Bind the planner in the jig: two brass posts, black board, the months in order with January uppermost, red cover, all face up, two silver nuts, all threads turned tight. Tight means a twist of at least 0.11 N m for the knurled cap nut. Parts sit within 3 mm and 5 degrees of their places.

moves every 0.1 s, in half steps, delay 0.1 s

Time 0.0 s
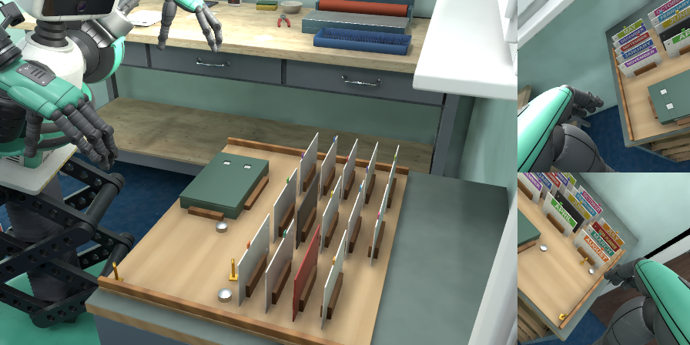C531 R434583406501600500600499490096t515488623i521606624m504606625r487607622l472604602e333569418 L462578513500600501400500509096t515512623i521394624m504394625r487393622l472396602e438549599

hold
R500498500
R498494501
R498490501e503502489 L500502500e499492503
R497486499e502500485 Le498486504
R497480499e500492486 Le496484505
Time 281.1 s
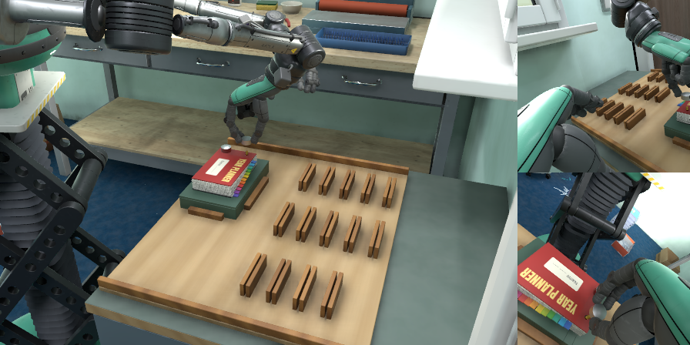C531 R494616483496600500404496526015t515531624i524561625m506561625r490542558l479541553e457545432 L516609528489578438442546568096t515512623i521394624m504394625r487393622l472396602e429567587

R500502500t500506499
Rt500505499
hold
Ri499497499
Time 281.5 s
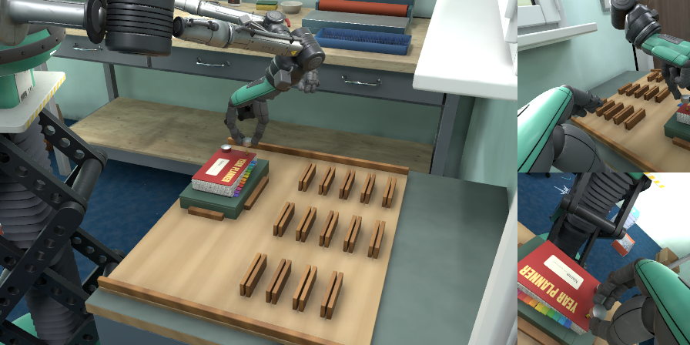C531 R494617483497600501404497526015t515531625i524560625m506561625r490542558l479541553e457545433 L516609527489578438442545568096t515512623i521394624m504394625r487393622l472396602e429567587

Rt500505499i500498500m500498499r500499501
R499508498497500499500t500504499l500500501
R499516498494500499500r500499502
R498518501496500500500t500503499i499498499l500500502
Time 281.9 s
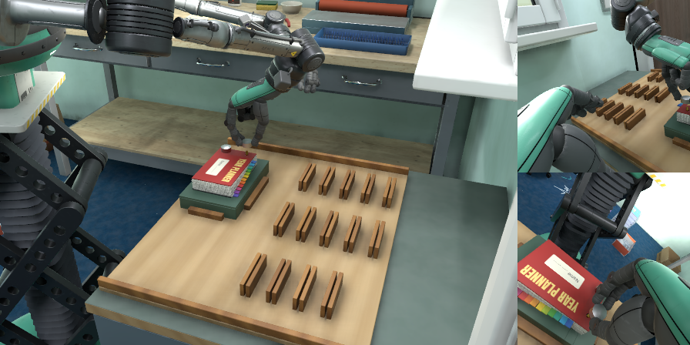C531 R494618482497600499404497526015t515530625i524560626m506561625r490541559l478541554e457546433 L516609527489578438442545568096t515512623i521394624m504394625r487393622l472396602e429567587

R500514500r500500502
R500510500i500499500m500499500l501499502
R500508500t500505499i500498500m500498500
R500508500t501508498i499496499m500497499r500500499l500500499
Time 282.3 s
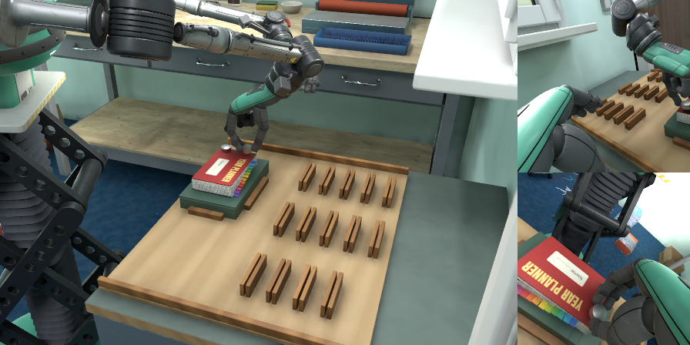C531 R494621482497600498404497527016t515530624i524561626m506562625r490541562l479540556e457548435 L516609527489578438442545568096t515512623i521394624m504394625r487393622l472396602e429567587

R500508500t501507499r500500498
Rt500505499i499497499l500501498
Rt500504499i500498499m500498499
Rt500503499r500500501l501500500
Ri500499500m500499500l501499502
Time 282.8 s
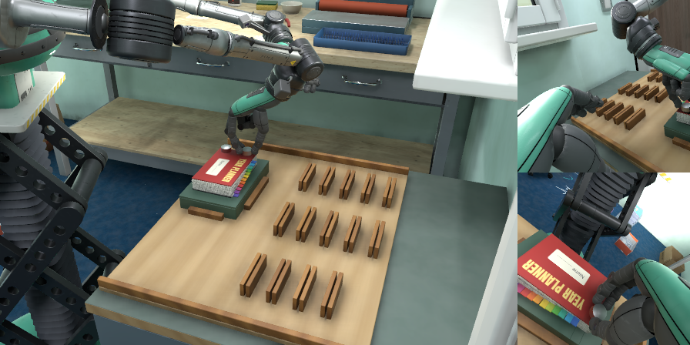C531 R494622482497600498404497527015t515530624i524560625m506561625r490541560l479541554e457549436 L516609527489578438442545568096t515512623i521394624m504394625r487393622l472396602e429567587

Rt500504499i499498500r500500502
Rt500506499i499497499m500498499l500500501e500508496
Rt500505499m500497499r500500499l500500499e497520492
Rt500504499i500498499e495528492
Rm500498499e494530494
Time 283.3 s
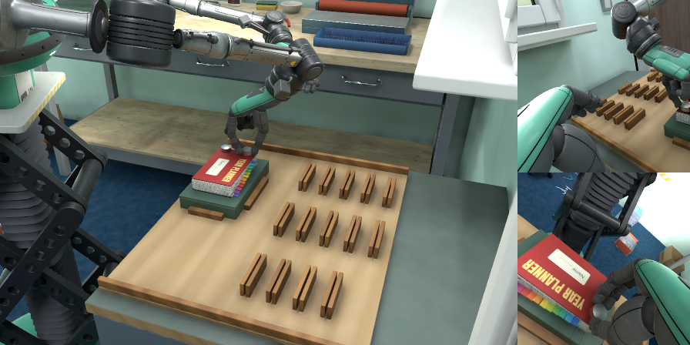C531 R494622482497600498404497527015t515531624i524560625m506561625r490541562l479540556e457551435 L516609527488578438442545568096t515512623i521394624m504394625r487393622l472396602e429567587

Re493530497
R498500501499500498500e493530497
Rt500506498i499497499m500497499e493530500
R500500500t501507498i499496499r500501499l500501499e490528504
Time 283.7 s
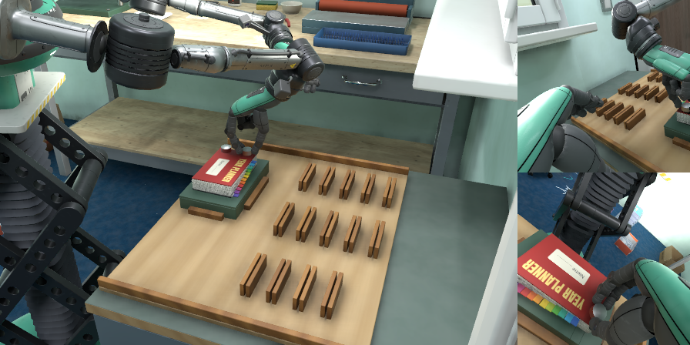C531 R494622482497600498404498527015t515530624i524561625m506561625r490541560l479540555e455557434 L516609527489578438442545568096t515512623i521394624m504394625r487393622l472396602e429567587

R500500500500516500500r500501498e494524490
R500498500500536500500t501509498i499495499m500495499l500501498
R502498499500562500500r500501498l500501498
R502500499500586500500r499501498l500501498
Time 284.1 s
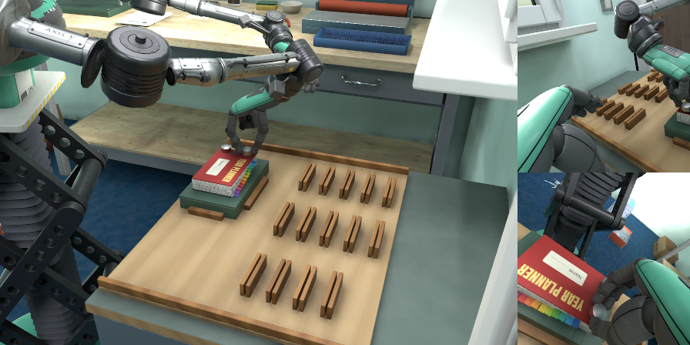C531 R494622482497600498408498539015t515531624i524560625m506561625r490542559l478541553e453562431 L516609527489578438442546568096t515512623i521394624m504394625r487393622l472396602e429567587

R501500497500600500500t500507498i499496499m500496498
R499500498502604499500t500504499i499497499m500497498e459524386
R499500498502602499500t500503499i500498499m500498498r500499501l501499501
R499500498502602499500m500498499r500499502l501499502
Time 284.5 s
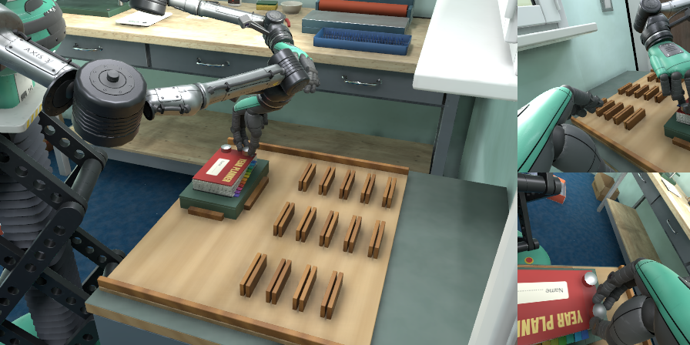C531 R494622482496600500455498589015t515531624i524561626m506561625r489543557l478542552e447568409 L516609527489578438442546568096t515512623i521394624m504394625r487393622l472396602e429567587

R500500500502600499500i499497499r500499503l501499503
R500500500502596499500t501507499i499495499m500496499
R498500501500594500500t501509498i499494498m500494498r500500499l500500499e459518462
R498500501500596500500t501510498r500501497e455550488
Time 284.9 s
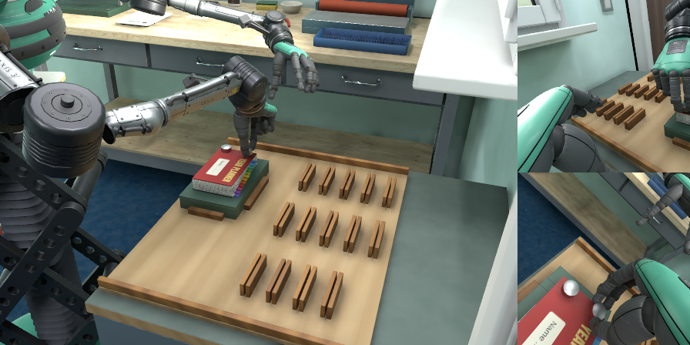C531 R494622482498600503527497596015t515531624i524561625m506561625r490542560l479540554e437569393 L516609527489578438442546568096t515512623i521394624m504394625r487393622l472396602e429567587

R500500500502598499500t501507498i499496499m500496498l500501498
R500500500499602498500t501506499i499498500m500497499
R500500500499604498500t501505499m500498499r500500501l501500500
R501500502499604498500t501503499i499498499l501499501
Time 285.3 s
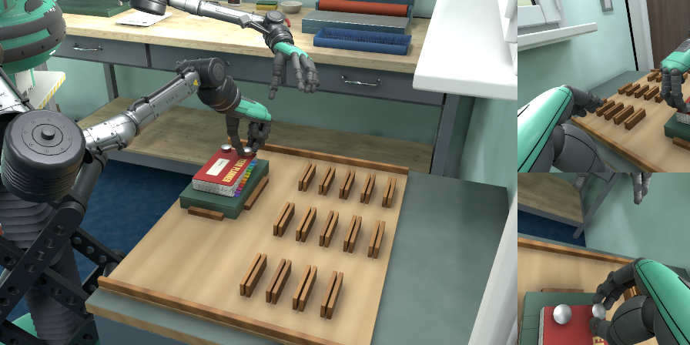C531 R494622482501600505584497554015t515531624i524560625m506561625r490542557l478541552e430579393 L516609527489578438442545568096t515512623i521394624m504394625r487393622l472396602e429567587

R501500502500604500500m500498499r500499503l501499502
R500500500498604501500t501503500i500499500m500499500r500499503l500499503
R498498501497604499500t501505499i500499500r500499503
R499498503497604499500t501507498i500498499m500498499r500500501e517520610
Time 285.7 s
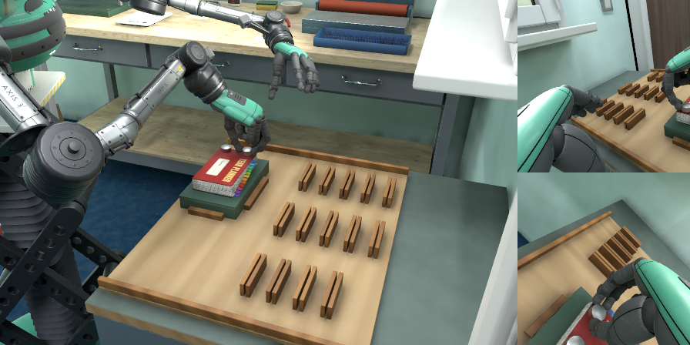C531 R494622482504600504598497480016t515529625i524560625m506561625r490541560l479540554e430589409 L516609527489578438442545568096t515512623i521394624m504394625r487393622l472396602e429567587

R499500506498590501500t501506498m500499499e540486581
R498500508499560503500t502504499i500499500e576426530
R498500501497542502500t502505499i499498500m500497499e590390500
R500500493497530502500t502508498i499496499m499493498r500500499l501501499e562414501
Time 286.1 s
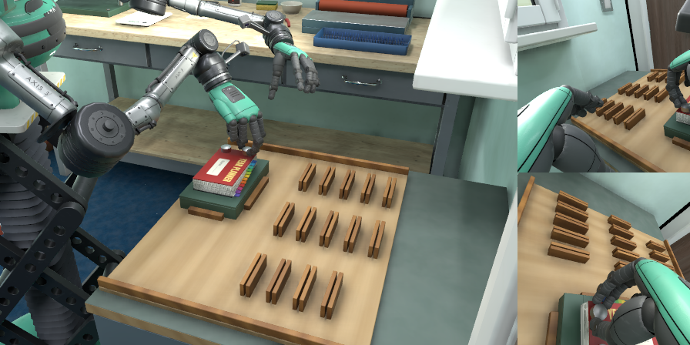C531 R494622483506600502568497426016t515531624i524560625m507563625r490541561l478540556e439586423 L516609527489578438442545568096t515512623i521394624m504394625r487393622l472396602e429567587

R500500493498516504500t501509498i499496499m499492498r500500497l501501498
Rt501508498i500498499m500495498
Rt500506499i500499500m500497499r500501497l500501498
Rt500505499r500501499l500500499
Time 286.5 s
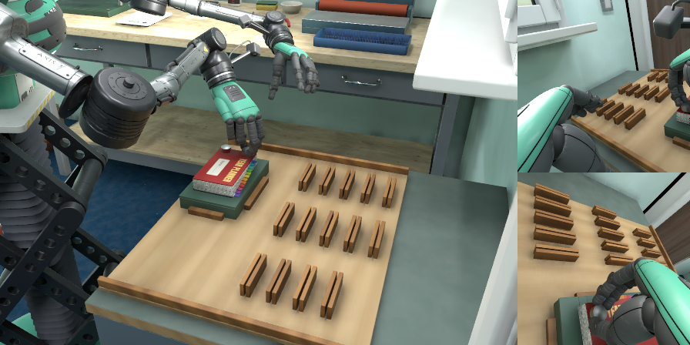C531 R494622483505600500557497418014t516531624i524559625m506561625r490541559l479541554e447575424 L516609527489578438442545568096t515512623i521394624m504394625r487393622l472396602e429567587

Rt499504499i500499500r500500501
Rm500498499l500500501
R498500501497500502500t500502500i500500499m500499500r500499500e507490503
R497500502495500503500t501500500i500501500m500501500r500500499l500501500e510482508
R497500502496498505500t500499500i500502500m500501500l500500499e508488505
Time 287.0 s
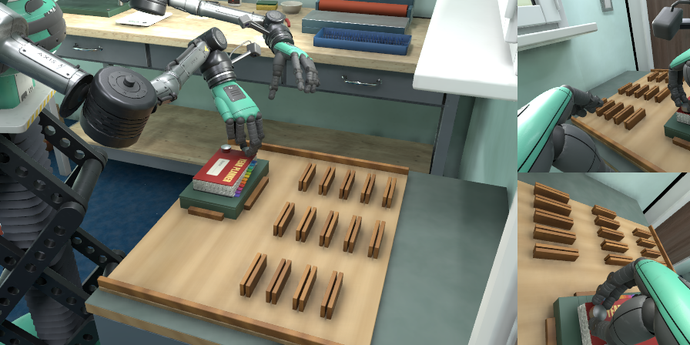C531 R494622483504600499557497418015t516530625i524559625m506562625r490542559l478541554e448574424 L516609527489578438442545568096t515512623i521394624m504394625r487393622l472396602e429567587

R498500501499496503500t500498500m500502500e503494498
R497500499500480500500t500497500i500502500m500502500
R499496498500460500500t500497500i500503500m500503500
R499496498500434500500i500503500
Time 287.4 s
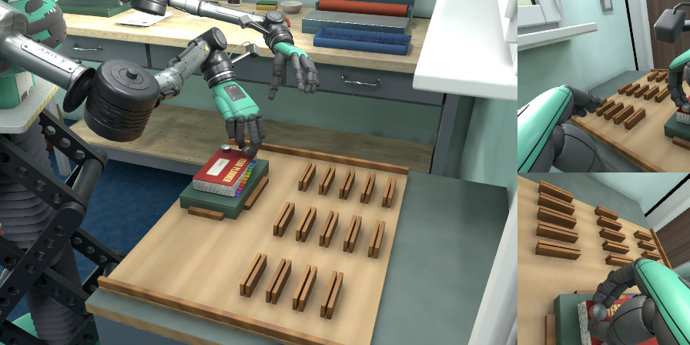C531 R494622483503600498562496422020t516528625i524562625m506564626r490542558l478541553e449572423 L516609527488578438442545568096t515512623i521394624m504394625r487393622l472396602e429567587

R499498498500412500500i500503500l501500501e493468417
R498498497500400500500t499500500i500503500r500499504l501499503
R498498497500398500500l501499504
R496500498501398502500r500500504l500500503e472462411
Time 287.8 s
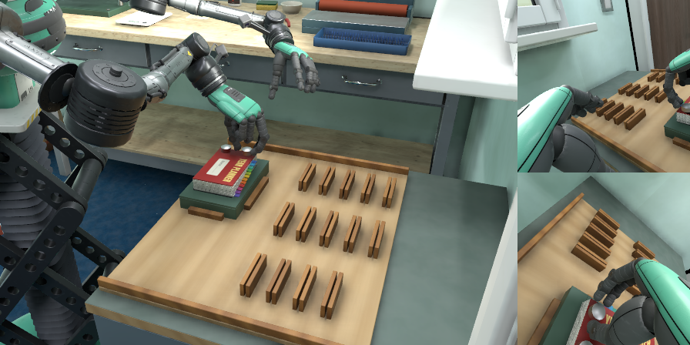C531 R494622483504600499596496471025t516526625i524566625m506567626r490541559l479541554e447566407 L516609527489578438442546568096t515512623i521394624m504394625r487393622l472396602e429567587

R499500498501398502500r500500503l500500503
R501500497501398502500
R501500497503400501500t500501500r500500502e486454455
R501498497503412501500r500500502l500499501
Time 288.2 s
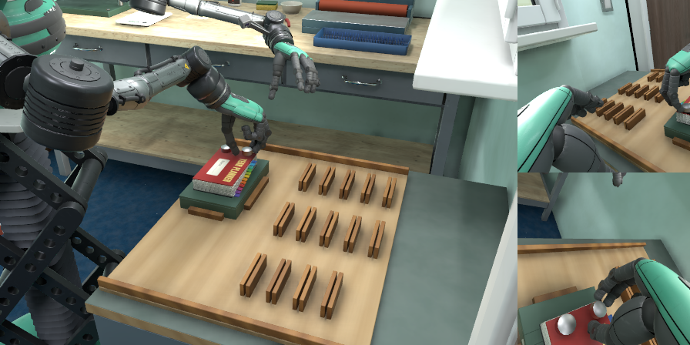C531 R493622482503600500589497546025t515526625i524567625m506567626r490541564l479540558e441558391 L516609527489578438442545568096t515512623i521394624m504394625r487393622l472396602e429567587

R503496498503426501500e507454493
R503496498503434501500
R503496498501436502500
R502498499501436502500
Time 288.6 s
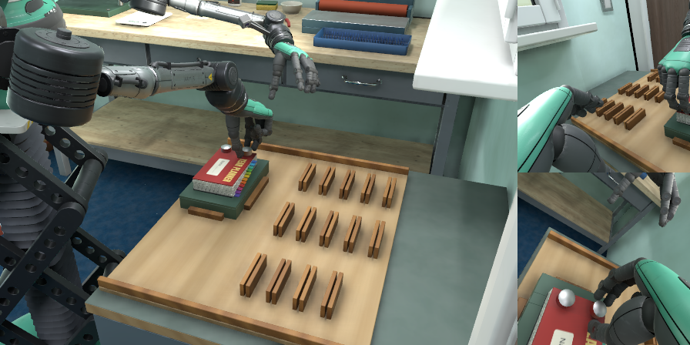C531 R493622482502600502548497587025t515527625i524567625m506567626r490541566l478539559e442549389 L516609527489578438442545568096t515512623i521394624m504394625r487393622l472396602e429567587

R503498501502434499500
R501500502500422500500
R501500502500408500500
R501498502501400502500
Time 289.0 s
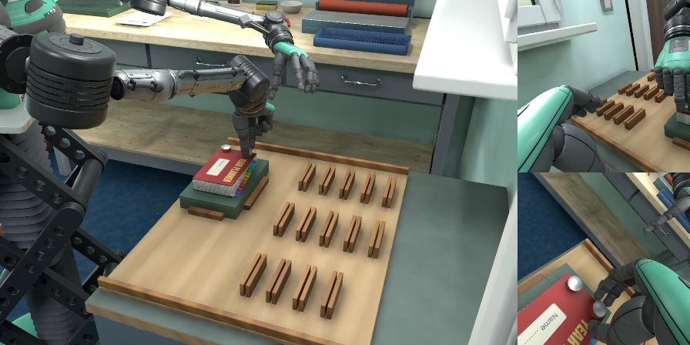C531 R494622481501600503499497600025t515527625i524567625m506567626r490541566l478539559e445553394 L516609527489578438442545568096t515512623i521394624m504394625r487393622l472396602e429567587

R503498501501398502500
R503500501500396500500
R503502501499396498500e532492622
R501500502499412498500
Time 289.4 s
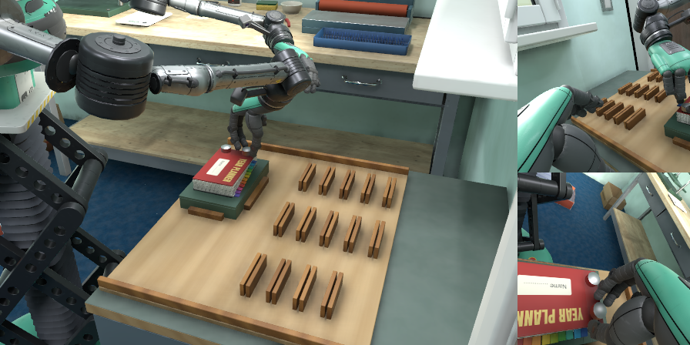C531 R494622482498600503431496572025t515527625i524567625m506567626r490541566l478539559e453558414 L516609527489578438442545568096t515512623i521394624m504394625r487393622l472396602e429567587

R501500502497434499500
R502502499497458499500
hold
R502500499499494498500
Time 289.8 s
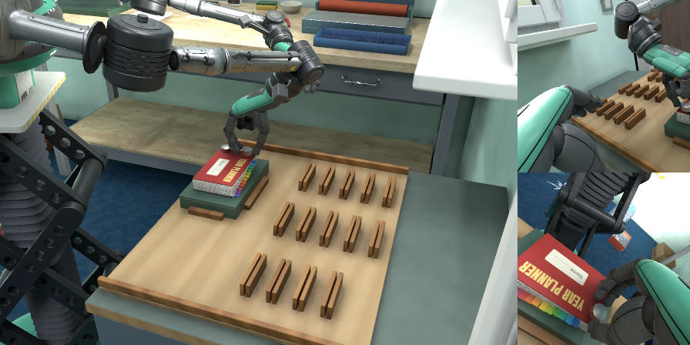C531 R494622482496600502404496529025t515527625i524567625m506567626r490541566l478539559e455556432 L516609527489578438442546568096t515512623i521394624m504394625r487393622l472396602e429567587

hold
hold
hold
Rt500504500i499497500m500496500
R499498498500502500500t500505499i499498500m500497499
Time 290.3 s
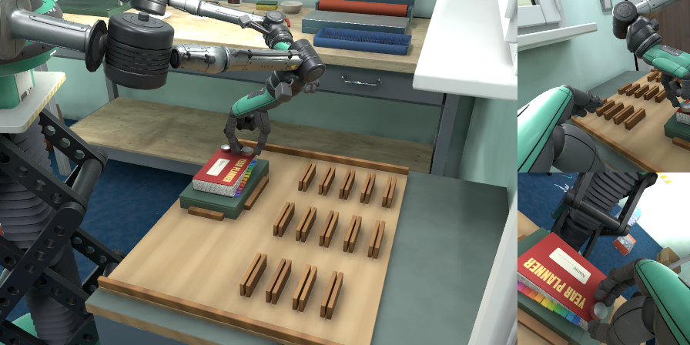C531 R494622482497600501403497526025t515527625i524567625m506567626r490541566l478539559e456556433 L516609527489578438442545568096t515512623i521394624m504394625r487393622l472396602e429567587

R499498498500504500500t501515496i499493498m500493497r500500498l501500499
R499500498500506500500t502524491i499489496m500489495r500500497l501500497
R500500500500520500500t501516495i499493498m500491497
R500498500500542500500t500511496i499496499m500492497r500500497l501500497
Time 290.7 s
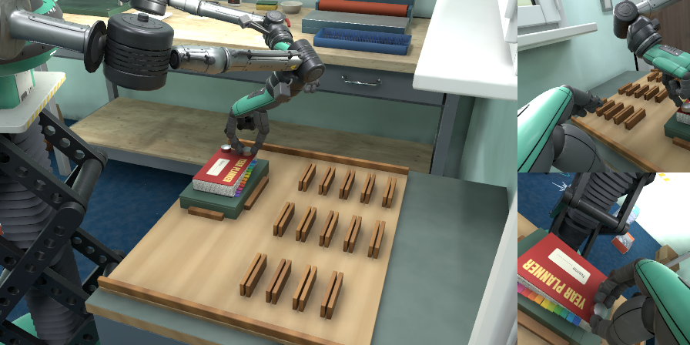C531 R494622482497600501404497529014t516534623i523562624m506564625r490541564l479539558e456556432 L516609527489578438442545568096t515512623i521394624m504394625r487393622l472396602e429567587

R499500498500568500500r500500497e491502418
R496500498500590500500t500510497l500501498
R496500498500600500500m499492497r500500497l500500498
R496500498502604499500t500512496m499491496l500500498e462498387
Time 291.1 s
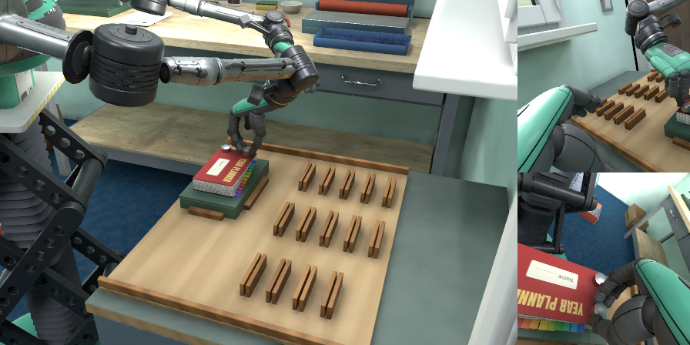C531 R494622482498600502428497569014t516534623i523562624m507564625r490540561l479539555e453557416 L516609527489578438442546568096t515512623i521394624m504394625r487393622l472396602e429567587

R497500499502604499500t501514495r500501497l500501498
R499500498502600499500i499495498m500490496
R499502498502588499500i499495499r499501498l500501499e473472442
R499500498500574500500r499501499l500501499
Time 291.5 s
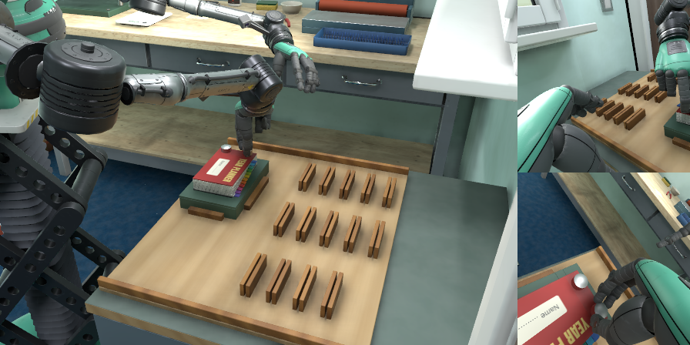C531 R494622482500600503496497600013t516534623i523562624m506564625r491541558l479540552e445555395 L516609527489578438442546568096t515512623i521394624m504394625r487393622l472396602e429567587

R499502498500568500500
R498502501500566500500e489492483
R498502501500566500500t500513496r500501499
R499502498500568500500
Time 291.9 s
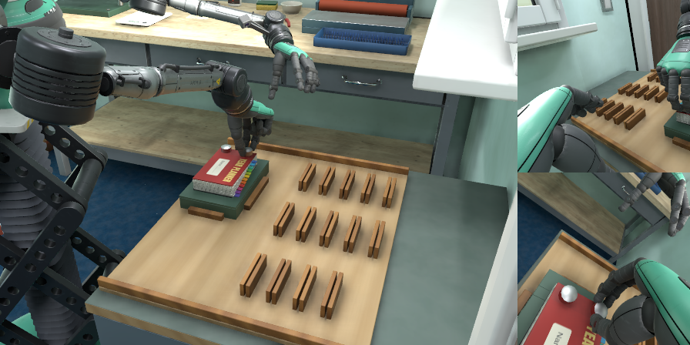C531 R493622482502600503546497588013t516534623i523562625m507564625r490542557l478541551e442550389 L516609527489578438442546568096t515512623i521394624m504394625r487393622l472396602e429567587

R500502500500578500500t500511497i500496499m499491497
R500502500499590498500
R501500502499598498500t500510497m500492497e516544544
R501500502499602498500t500509497i499497499
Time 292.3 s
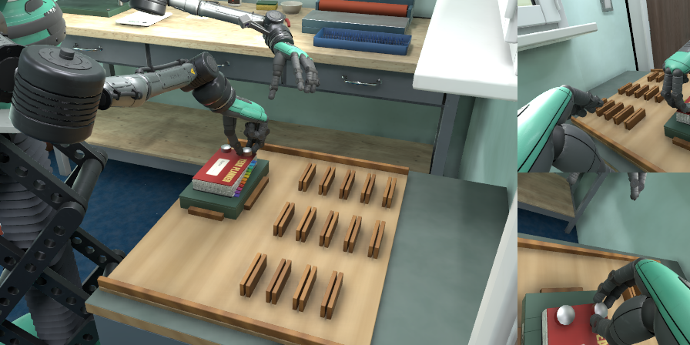C531 R493622482503600502587496549013t516534623i524562625m506564625r490543556l478541551e441557390 L516609527489578438442545568096t515512623i521394624m504394625r487393622l472396602e429567587

R503502501497604499500t500508497i499498499m500493497e531536580
R503502501498604501500
R501500502498604501500
R501500502497602499500t500512496i500497499m499493497e517534598
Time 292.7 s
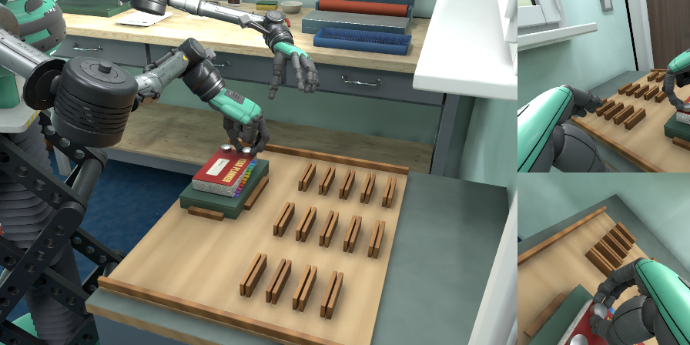C531 R494622483504600500597496475014t516533623i523562624m506564625r490543556l478541551e447565406 L516609527489578438442545568096t515512623i521394624m504394625r487393622l472396602e429567587

R500500500497586499500t500515495i499495499m499491497
R500500500499566498500t500516494m500490496
R499500498500538500500t500515495
R499500498498514501500t500509497i500498499m500493497
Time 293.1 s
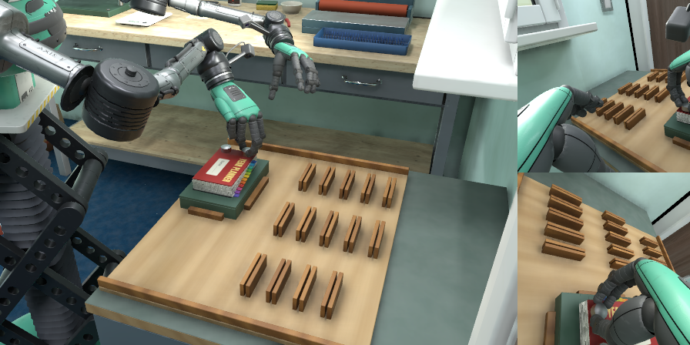C531 R494622483503600498562496422013t515534623i523561625m506564625r490543556l478541551e449571423 L516609527488578438442545568096t515512623i521394624m504394625r487393622l472396602e429567587

Rt500509498
R499500498500500500500t500510497i500497499m499492497
Rm500493497
Rt500505499i500499500m500497499
Rt500499500i500501500m500501500
R499498498500498500500i500501500m500501500
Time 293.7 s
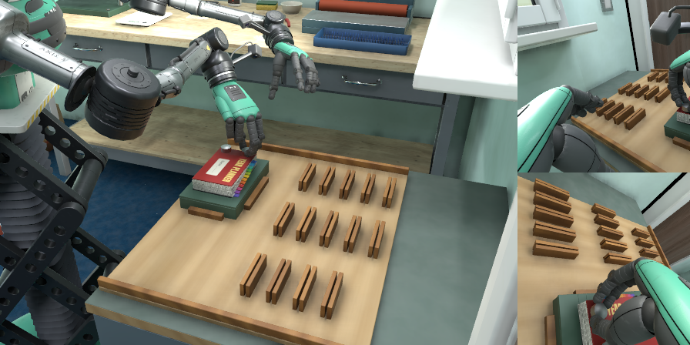C531 R494622483503600497557496418014t515533624i524561624m506564625r490543556l478541551e449572425 L516609527489578438442545568096t515512623i521394624m504394625r487393622l472396602e429567587

Rt500498500i500502500m500502500
R500498500500484500500
R499498498500464500500
R499496498500438500500e501474442
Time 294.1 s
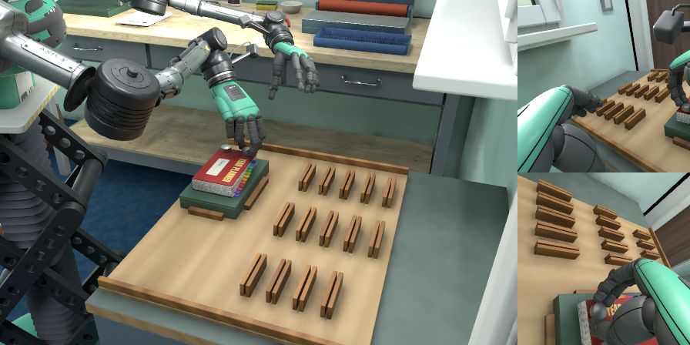C531 R494622483503600497561496421019t516530624i524563625m506566625r490543556l478541551e449572423 L516609527489578438442545568096t515512623i521394624m504394625r487393622l472396602e429567587

R499498498500414500500
R498498497500402500500
R498500497501398502500e478462405
R498500497501398502500
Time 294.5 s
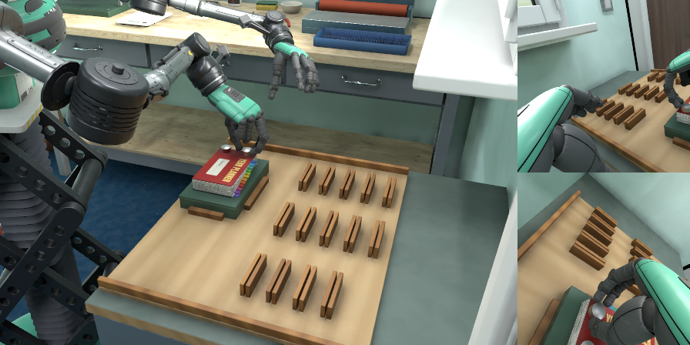C531 R494622483504600499595496468020t516530624i524564625m506566625r490543556l478541551e448566408 L516609527489578438442546568096t515512623i521394624m504394625r487393622l472396602e429567587

R498498497503398501500
R499500498503398501500e473458432
R499500498501400502500i499499500
R501498497501412502500i499498500e497450476
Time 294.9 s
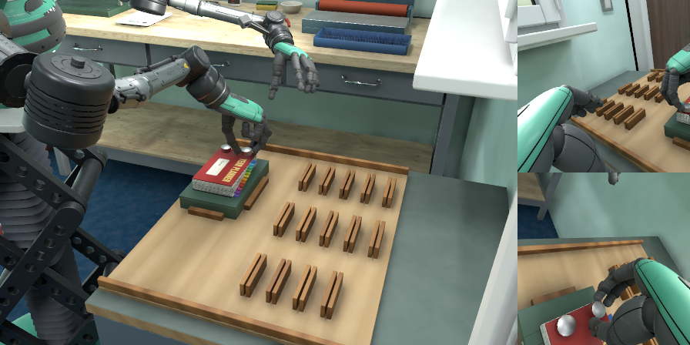C531 R493622482503600501590497543020t516530624i524564625m506566625r490543556l478541551e442557391 L516609527488578438442545568096t515512623i521394624m504394625r487393622l472396602e429567587

R502496499503426501500
R503498498503434501500i500498499
R503500498503436501500i500498499
R503498498503436501500
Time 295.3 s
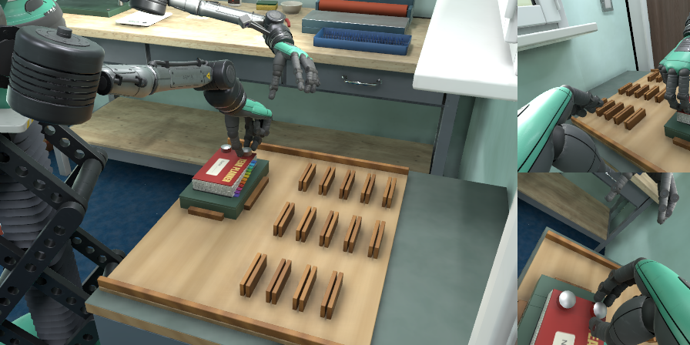C531 R493622482502600502551497586020t516530624i523564625m506566625r490543556l478541551e442549389 L516609527489578438442545568096t515512623i521394624m504394625r487393622l472396602e429567587

R504498500500436500500e507530519
R503498501500432500500e509548530
R502498499501416502500
R502498499500402500500
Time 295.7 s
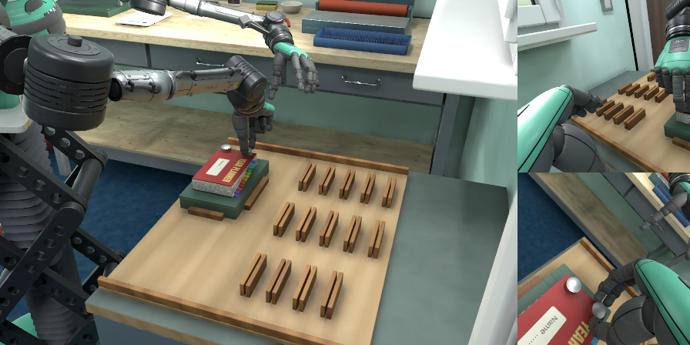C531 R494622482501600503506497600020t516530624i524564624m506566625r490543556l478541551e444554393 L516609527489578438442545568096t515512623i521394624m504394625r487393622l472396602e429567587

R503498501502398499500
R503500501500398500500e541500606
R503502501500396500500
R502500503499404498500i500498500e530484618
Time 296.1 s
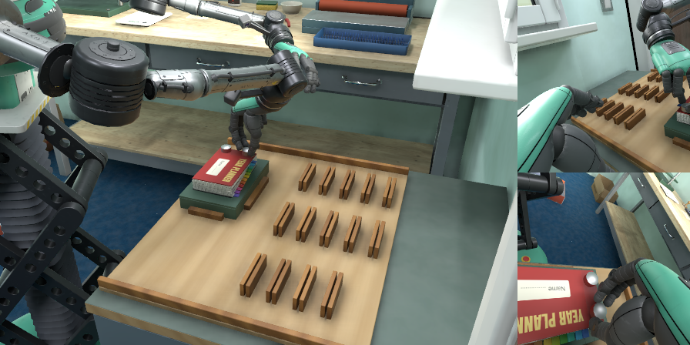C531 R494622482498600503437496577019t516530624i523563624m506566625r490543556l478541551e452558411 L516609527489578438442545568096t515512623i521394624m504394625r487393622l472396602e429567587

R501502502497424499500
R503500501497448499500i500499500
R502502499497472499500
Ri500500499
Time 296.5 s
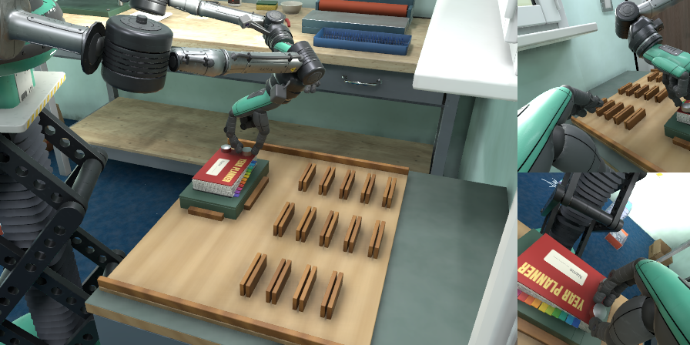C531 R494622482496600502405496531019t516530624i524562624m506566625r490543556l478541551e455556431 L516609527489578438442545568096t515512623i521394624m504394625r487393622l472396602e429567587

hold
R502500499499500498500i500501500
hold
R500498500
hold
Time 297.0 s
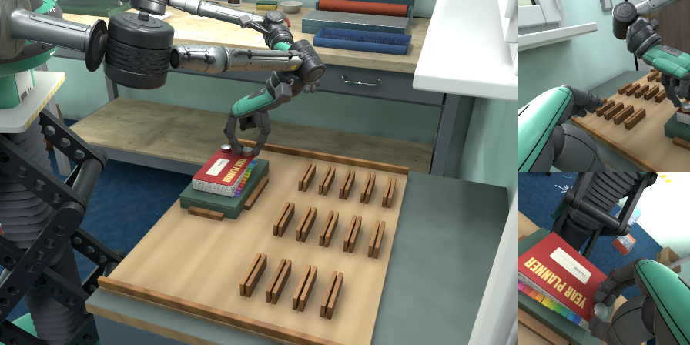C531 R494622482497600501404497526020t516530624i524563624m506566625r490543556l478541551e456556433 L516609527489578438442545568096t515512623i521394624m504394625r487393622l472396602e429567587

Rt499501500i500500501m500496500r500498510l501498509
R500500500i500499501
R498500501500502500500t500503499i500501500m500499499l500499506
Rt501512497i499496499m500495498r500500499l500500499
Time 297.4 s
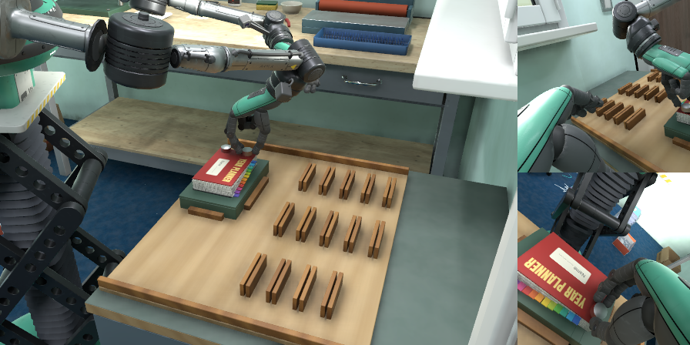C531 R494622482497600501404497526018t515531624i524564625m506565625r490541564l479539558e456556433 L516609527489578438442545568096t515512623i521394624m504394625r487393622l472396602e429567587

R500500500500508500500t501513496i499496498m500494497
R499500498500524500500t501508498i499497499m500495498r500500497l501500497
R499500498500546500500t501510497i499496499m499494498r500500497e497500443
R496500498500574500500t501513496i499495498m499493497l501501498
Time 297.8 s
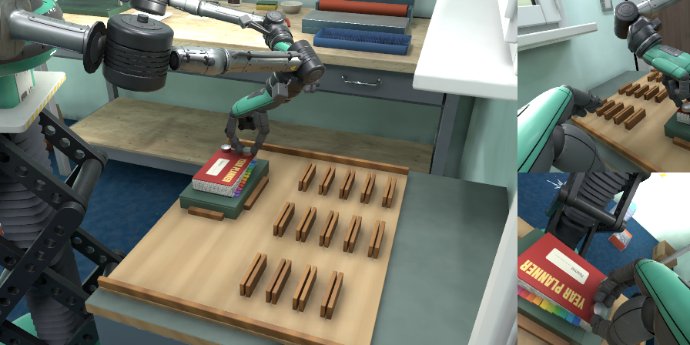C531 R494622482497600501406497535015t515534623i523563624m507564625r490541563l479539557e455556430 L516609527489578438442545568096t515512623i521394624m504394625r487393622l472396602e429567587

R496500498500594500500t502515495i499493498m499492497r500500497l500500498
R496500498502602499500t502518494i499492498m500491497l500500498e469502383
R496500498502602499500t502520492i499491497m500490496r500501497l500500498
R497500499502602499500t502519493l500501498
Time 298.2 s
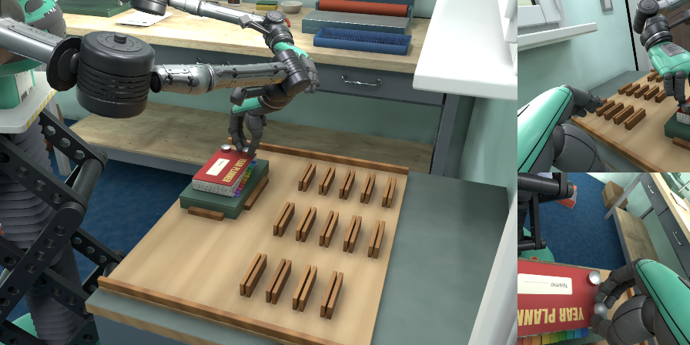C531 R494622482498600502446497584013t515534623i523563624m506563624r490540560l479540554e451557408 L516609527489578438442545568096t515512623i521394624m504394625r487393622l472396602e429567587

R497502499500598500500t502517493i499492497m500491496r500501498l500501498e464476424
R497502499500586500500t501516494i499493498r500501498
R497502499502572499500t501515495m500492497l500501499
R497502499502566499500
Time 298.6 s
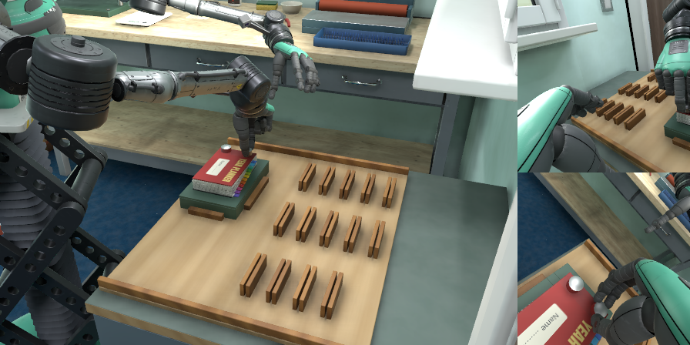C531 R494622482500600503514497599013t515535623i523563624m506564624r490542557l478541552e444552392 L516609527489578438442546568096t515512623i521394624m504394625r487393622l472396602e429567587

R498500501500566500500t501514495r499501499l500501499
R498502501500566500500i499493498m500492497
R498502501500568500500t501513495i499494498m500493497
R498502501498580501500
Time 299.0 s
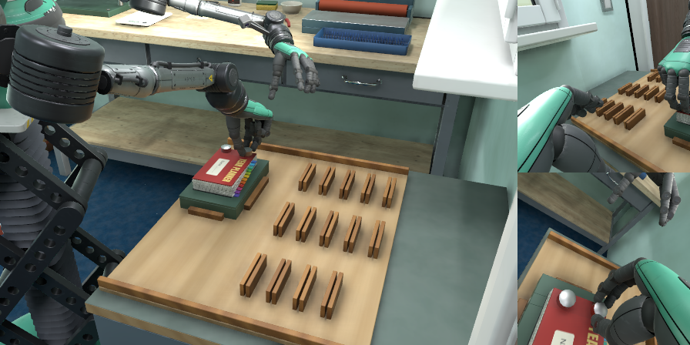C531 R493622482502600503559496581013t515535623i524562624m506564624r490543556l478542551e442549388 L516609527488578438442545568096t515512623i521394624m504394625r487393622l472396602e429567587

R501502502497594499500
R501500502499600498500t502515495i499493498m500491497
R501500502499604498500t502516494i498492497
R503500501499604498500t502518493i498490497m500489496e530540581
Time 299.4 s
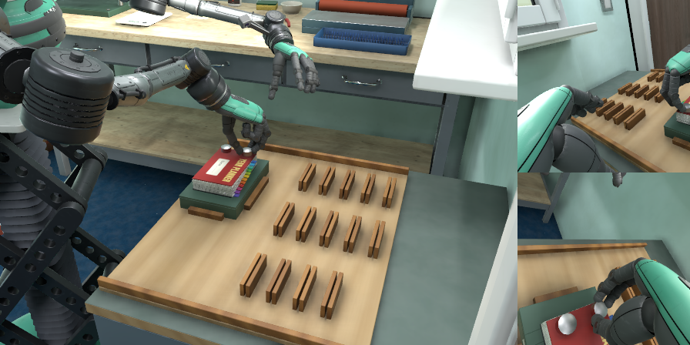C531 R493622482503600502596496529013t515535623i524563624m506564624r490543556l478542551e443558393 L516609527489578438442545568096t515512623i521394624m504394625r487393622l472396602e429567587

R503500501497604499500
R503500501498604501500t502518494m499490497e524534598
R503500501498602501500i499492498m499491497
R500500500498584501500t502517494m499492497
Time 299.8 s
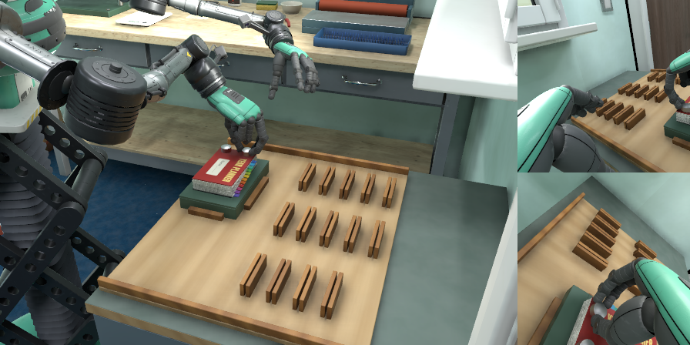C531 R494622483504600500589496454013t515534623i523562624m506563624r490543556l478542551e449566412 L516609527489578438442546568096t515512623i521394624m504394625r487393622l472396602e429567587

R500500500498562501500t502516495i499494498m500493497
R500500500498534501500t501511496i499495498m500495498
R499500498t501507498i499498499m500497499
Rt501506498
